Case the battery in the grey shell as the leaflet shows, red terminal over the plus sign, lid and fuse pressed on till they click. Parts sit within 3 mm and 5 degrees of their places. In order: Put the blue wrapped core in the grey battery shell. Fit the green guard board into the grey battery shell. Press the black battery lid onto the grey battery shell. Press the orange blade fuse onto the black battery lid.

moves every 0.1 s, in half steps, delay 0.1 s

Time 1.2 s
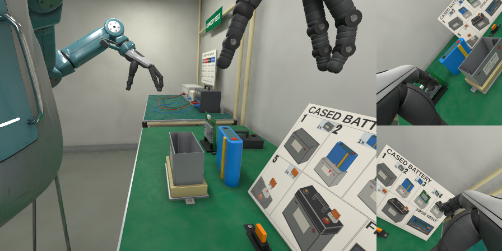C517 R526499309500600500600500494096t515488623i521606624m504606625e495458237 L459520438500600500400500506096t515512623i521394624m504394625e388507404

hold
B499503500
B497510501
B494520502
B491530502
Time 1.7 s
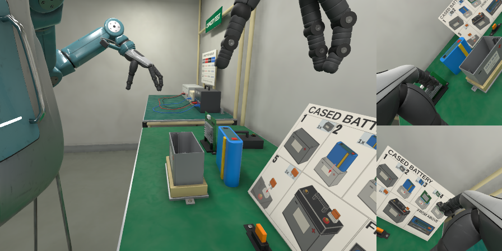C517 R525499312500600500600500494096t515488623i521606624m504606625e495458239 L458520441500600500400500505096t515512623i521394624m504394625e388507405

B488539503
B485547503
B484553504
B482558504
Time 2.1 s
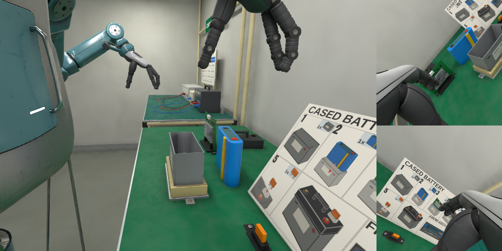C517 R520499331500600500600500495096t515488623i521606624m504606625e491458256 L452520460500600500400500504096t515512623i521394624m504394625e382507422

B481561505
B480563505
B481563505
B481562504
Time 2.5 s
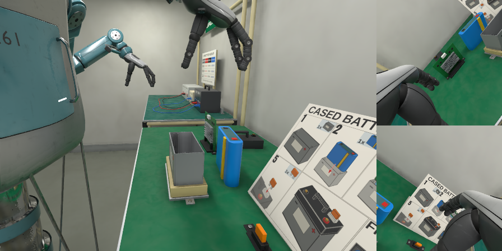C517 R513499361500600500600500497096t515488623i521606624m504606625e485458285 L443520488500600500400500503096t515512623i521394624m504394625e374507448

B482559504
B483554504
B485548504
B487541503
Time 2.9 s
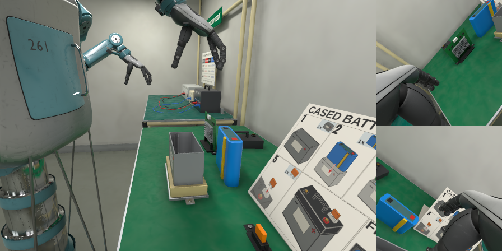C517 R505499388500600500600500498096t515488623i521606624m504606625e478458312 L434520515500600500400500502096t515512623i521394624m504394625e365507475

B490533503
B493524502
B496514501
hold
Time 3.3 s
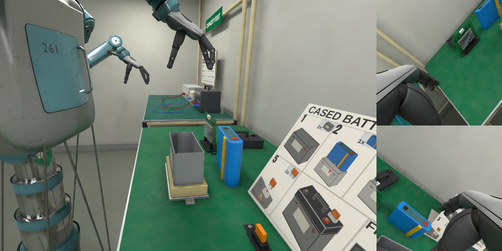C517 R501499403500600500600500499096t515488623i521606624m504606625e475458328 L429520529500600500400500501096t515512623i521394624m504394625e360507490

hold
hold
hold
hold
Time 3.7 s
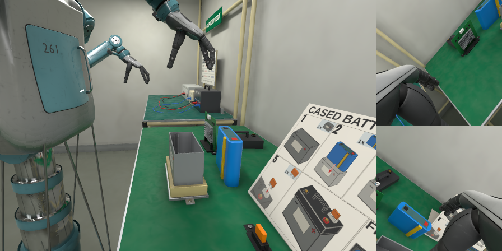C517 R502499402500600500600500499096t515488623i521606624m504606625e474458329 L429520528500600500400500501096t515512623i521394624m504394625e360507491

hold
hold
hold
hold
R504506482500498500500 L515500483t500497501i500503501m500504500
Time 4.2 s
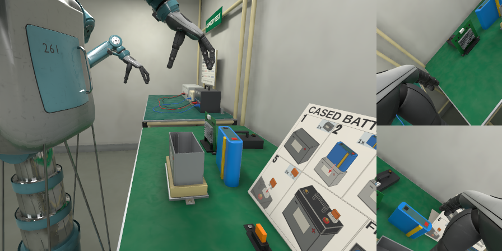C517 R502499403500600500600500499096t515488623i521606624m504606625e474458330 L429520528500600500400500501096t515512623i521394624m504394625e360507491

R508514461500494500500 L532498463t500491501i500509501m500509500
R513526435500486500500 L551498441t500488501i500511501m500512500
R515534418500478500500 L564500426t500488500i500512500m500512500
R518538408500474500500 L571500418t500494500i500504500m500501500
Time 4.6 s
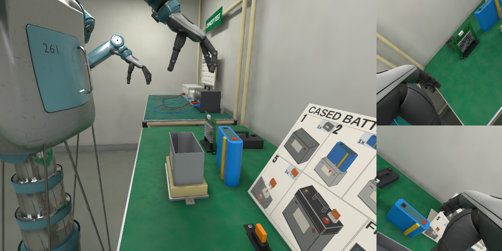C517 R503502395500600500600500504096t515488623i521606624m504606625e474460321 L435520522500600500400500501086t515504625i521403626m504402625e361508491

R518538405500474500500 L571500415500498500500t500491501i500505501m500503500
R518540405500472500500 L573502414t500497500i500502500m500502500
R518540405500472503500 L573502414499498498500t500497500i500503500m500505500
R518538405500472503500 L574502416m500505500
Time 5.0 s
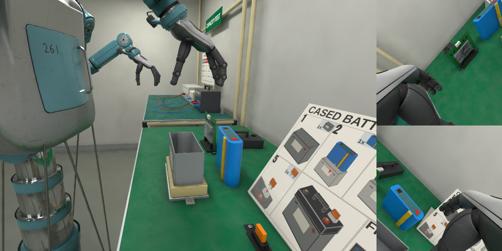C517 R507510375501600500597499524096t515488623i521606624m504606625e469465297 L450520504499600501400499500070t515494625i521410626m504408625e367509495

R518538405500472500500 L574502416t500496500i500502500m500502500
R518540405500472500500 L573504417t500484499i500509500m500505500
R518538408500474500500 L573504414499498498500t500499500i500499500m500501500
R517534419500478500500 L573504414t500505500i500499500
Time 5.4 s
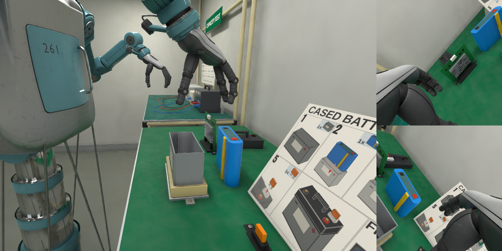C517 R511519355500600500590500543096t515488623i521606624m504606625e458469278 L466521486500600500400500499061t515489625i521414626m504412625e381506503

R515528433500482500500 L574504416e609464535
R509520453500488500500 L569506422e613474517
R507514467 L565506427499498498500e610500492
R504508479 L567508426e611532461
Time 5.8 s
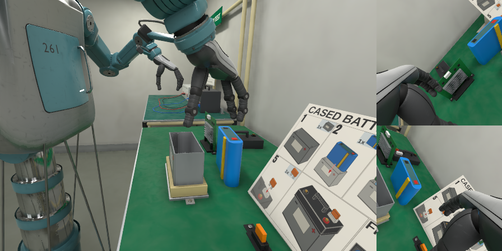C517 R514525341500600500583500555096t515488623i521606624m504606625e450470269 L481522468500600501400500498065t515493625i521413626m504413625e404499511

L572508420497498500500
L574508416
L575508413
L573510414502500499500
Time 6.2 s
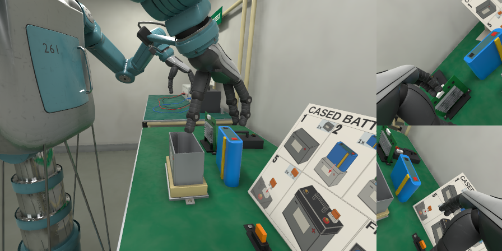C517 R514526338500600500583500555096t515488623i521606624m504606625e449470268 L496523451499600500400499496066t515494625i521413626m504413625e427507499

L571514415
L573516417
L573520417499498498500
L573524417
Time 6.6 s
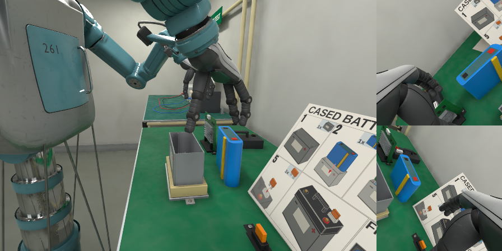C517 R514526338500600500583500555096t515488623i521606624m504606625e449470268 L512526433499600501400499496066t515494625i521413626m504413625e445511481

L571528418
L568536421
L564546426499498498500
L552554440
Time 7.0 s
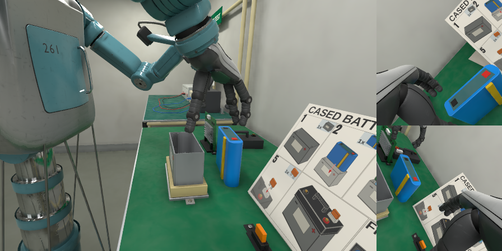C517 R514526338500600500583500555096t515488623i521606624m504606625e449470268 L527532416499600501400499495066t515494625i521413626m504413625e456510464

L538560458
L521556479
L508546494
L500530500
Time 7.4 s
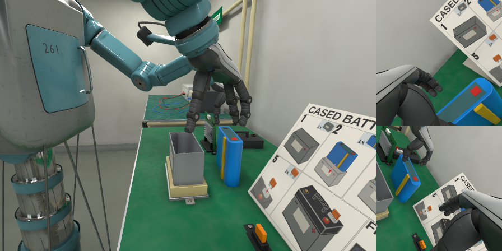C517 R514526338500600500583500555096t515488623i521606624m504606625e449470268 L536543406499600501400500495066t515494625i521413626m504413625e458510453

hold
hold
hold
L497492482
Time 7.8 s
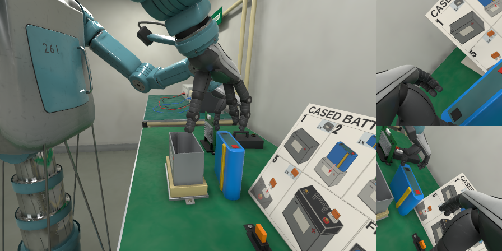C517 R514526338500600500583500555096t515488623i521606624m504606625e449470268 L536547405500600500400500495066t515494625i521413626m504413625e457512452

L492486463
L488488441500498500500
L487498430e508492454
L488508441500498500500
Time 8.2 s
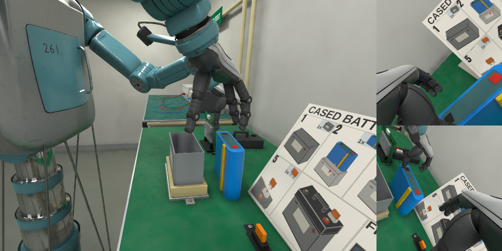C517 R514526338500600500583500555096t515488623i521606624m504606625e449470268 L534545399500600500400500494066t515494625i521413626m504413625e458511448

L492514463
L497512482
hold
hold
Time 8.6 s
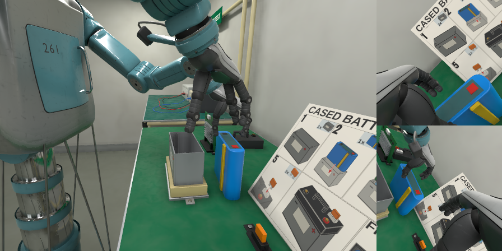C517 R514526338500600500583500555096t515488623i521606624m504606625e449470268 L532547390500600500400500493066t515494625i521413626m504413625e459511441

hold
L498512501t500496500i500503500m500505500
L498524501
L500530500t500496500m500505500
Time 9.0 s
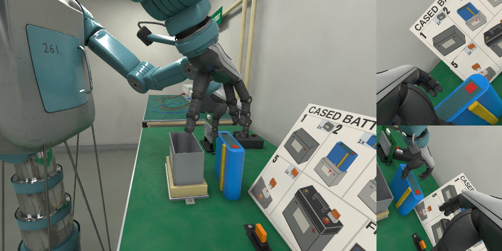C517 R514526338500600500583500555096t515488623i521606624m504606625e449470268 L532548390500600500400500493062t515492625i521414626m504415625e458511441

L500526500t500496500i500503500m500505500
L500524500t500496500i500504500m500505500
L500520500m500505500
L499512498t500496500i500504500m500505500
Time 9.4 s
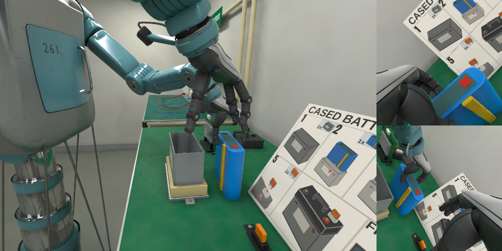C517 R514526338500600500583500555096t515488623i521606624m504606625e449470268 L532554390500600500400500493053t515488625i521418626m504421625e457512441

Lt500496500i500505500m500505500
Lt500496500i500506500m500505500
Lt500496500i500506500m500500499
Lt500496500i500507500
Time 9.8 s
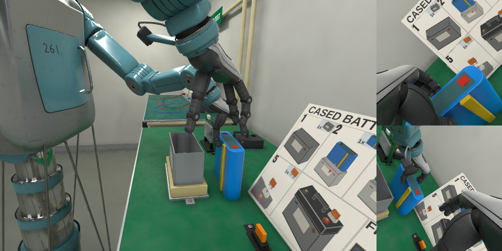C517 R514526338500600500583500555096t515488623i521606624m504606625e449470268 L532555389500600500400500493044t516483625i521424626m504425626e457513441

Lt500495500i500502500m500499500
Lt500500499i500503499
Lt500489498i500511498m500504500
Lt501478495i499519496m500508498
L500500500t502469491i499524493m500511497
hold
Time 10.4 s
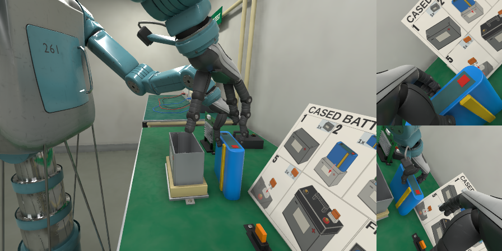C517 R514526338500600500583500555096t515488623i521606624m504606625e449470268 L532555389500600500400500493039t515480624i521426626m504425625e457513441

Lt503469490i500524493m500510497
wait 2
L500488500
L500476500
L500456500
L500432500
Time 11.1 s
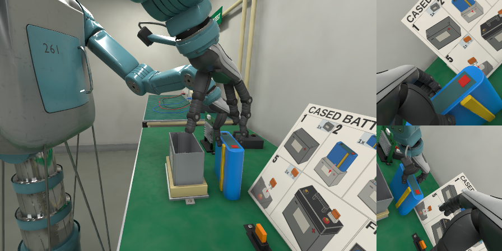C517 R515526338500600500583500555096t515488623i521606624m504606625e449470268 L532554390499600500400499493038t516479624i522427626m504426625e457513441

L498406497498498497500
L493384498499494498500
L484376499500494500500e527464502
L474378502500494500500e526462505
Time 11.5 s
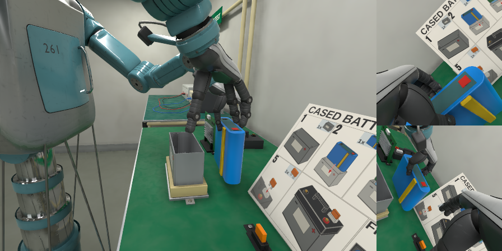C517 R515526338500600500583500555096t515488623i521606624m504606625e449470268 L531539390500600500400500491038t516480624i522427626m504426625e459509441

L460388508500494500500e527460519
L446396508500494500500e531452534
L426418511501494502500e526454548
L411442515501494502500e518462549
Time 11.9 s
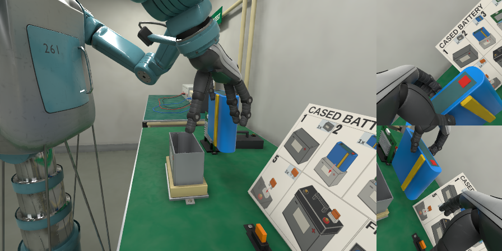C517 R514526338500600500583500555096t515488623i521606624m504606625e449470268 L524518391500600499401500487038t516480624i522427626m504426625e465502445

L411472515500494503500e510470550
L423496514e510466550
L450512510501496502500e509470541
L475518507e506478528
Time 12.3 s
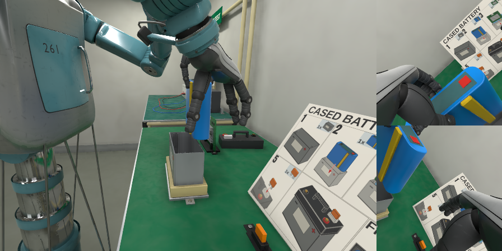C517 R514526338500600500583500555096t515488623i521606624m504606625e449470268 L506513394500600499401500484038t516480624i522427626m504426625e468495455

L491512502e505484519
L496502501e504486512
L499494498e505484506
L498496501e505484506
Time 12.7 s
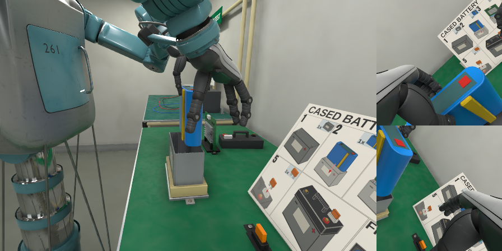C517 R514526338500600500583500555096t515488623i521606624m504606625e449470268 L502517394500600500401500483038t515480624i522427626m504426625e468492459

L498496501e504486509
L500494500e505486506
Le504488505
hold
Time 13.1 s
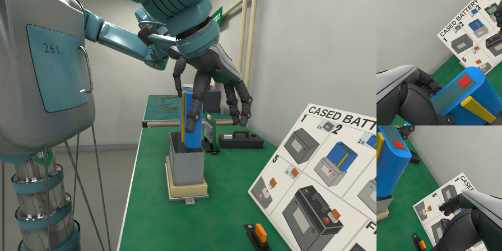C517 R514526338500600500583500555096t515488623i521606624m504606625e449470268 L502519395500600500401500483038t515480624i522427626m504426625e469490461

hold
L497492500e502494503
L499496498498498501500e504490502
L499498498e505486504
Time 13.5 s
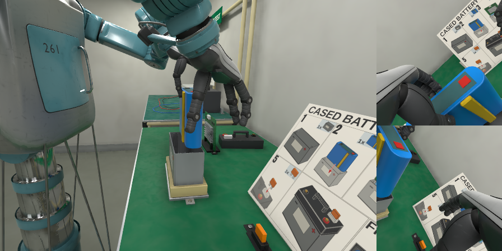C517 R514526338500600500583500555096t515488623i521606624m504606625e449470268 L502519395500600500401500483038t515480624i522427626m504426625e469489461

L500496500e505484504
L498496501e502488503
L498498501e501494502
L498498501e500498500
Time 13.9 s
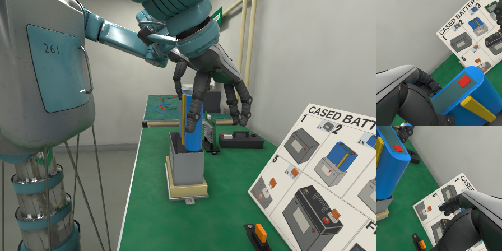C517 R514526338500600500583500555096t515488623i521606624m504606625e449470268 L502521394499600499402499482038t515480624i522427626m504426625e470487462

L500500500
L499498498
L497498500
L497494500500500500500
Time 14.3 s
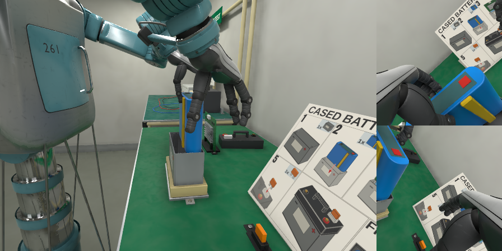C517 R514526338500600500583500555096t515488623i521606624m504606625e449470268 L503523394499600499402499482038t515480624i522427626m504426625e469488462

hold
hold
hold
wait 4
L497510500
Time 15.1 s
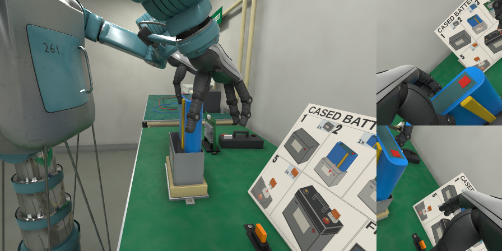C517 R514526338500600500583500555096t515488623i521606624m504606625e449470268 L502524394499600500402499482038t515480624i522427626m504426625e469489462

L497534500
L498552501e490522503
L500556500e490524503
L500558500500498500500e488526501
